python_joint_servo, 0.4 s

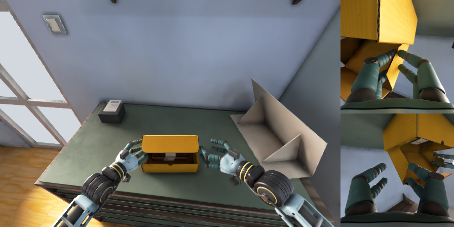R joints -26 43 -4 138 -140 30 89, 438 -150 963, 77 54 -35, -56 82 4, 44, tips 19 -30 131, 19 30 131, -19 30 131, -19 -30 131. L joints -19 27 -16 127 -163 24 98, 474 114 929, 85 -45 -25, 44 89 -10, 0, tips 18 8 131, 19 -7 132, -19 -8 131, -19 9 131. Torso joints 715. Base. Head 0 42. Camera 134 0 1423, 74 0 -67, 0 -100 0
right.servo_j([-0.457, 0.756, -0.068, 2.412, -2.451, 0.520, 1.555])
right.gripper.move(0.044)
right.move_thumb(0.019, -0.030, 0.131)
right.move_index(0.019, 0.030, 0.131)
right.move_middle(-0.019, 0.030, 0.131)
right.move_ring(-0.019, -0.030, 0.131)
left.servo_j([-0.332, 0.467, -0.287, 2.224, -2.849, 0.425, 1.705])
left.gripper.move(0.000)
left.move_thumb(0.018, 0.008, 0.131)
left.move_index(0.019, -0.007, 0.132)
left.move_middle(-0.019, -0.008, 0.131)
left.move_ring(-0.019, 0.009, 0.131)
torso.move(0.715)
base.move(0.000, 0.000, 0.000)
head.move(0.002, 0.734)

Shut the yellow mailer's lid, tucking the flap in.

right.servo_j([0.327, 0.951, -0.330, 2.369, -2.241, 1.251, 1.503])
left.servo_j([-0.330, 0.469, -0.288, 2.219, -2.845, 0.426, 1.705])
left.move_thumb(0.019, 0.004, 0.129)
left.move_index(0.019, 0.000, 0.129)
left.move_middle(-0.019, 0.001, 0.128)
left.move_ring(-0.019, 0.006, 0.130)
head.move(0.004, 0.734)
